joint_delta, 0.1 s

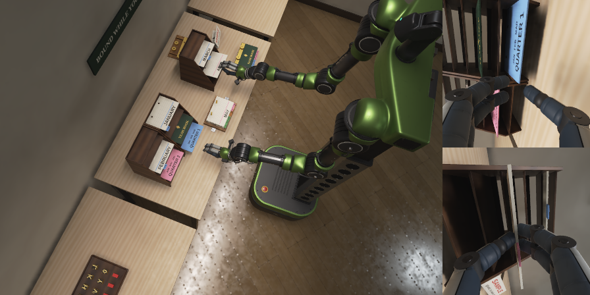R joints 3 1 75 2 -30 -3, 666 -248 138, 100 -3 -7, 7 0 100, 0, tips 0 -8 146, 12 8 147, -12 8 147. L joints 4 -7 89 4 -57 -8, 577 235 95, 91 -4 -42, -42 2 -91, 18, tips 0 18 145, 12 -17 146, -12 -16 146. Torso joints 816. Base. Camera 434 808 1723, 5 -35 -94, -94 -32 7

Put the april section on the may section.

R484400581477557531500t500522486i500483491m500482491 L606549453549485382501t500500500i500500500m500500500 B500500500
